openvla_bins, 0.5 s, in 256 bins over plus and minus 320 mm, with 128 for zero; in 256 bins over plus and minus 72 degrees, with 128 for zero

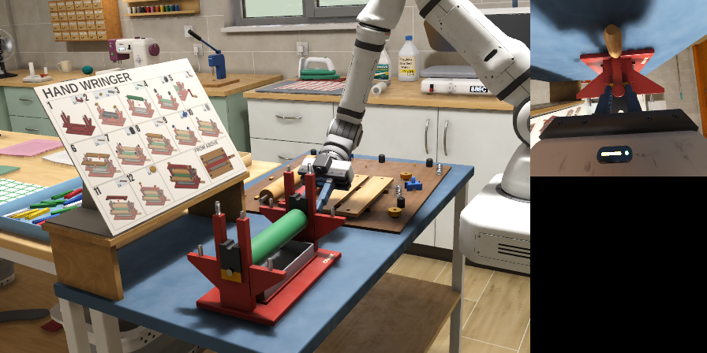R 96 65 1220, -40 74 -55, 87 10 -49, 23. Base. Camera 528, -6 -95 -30

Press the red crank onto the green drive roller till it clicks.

127 129 126 128 128 128 1 128 128 128
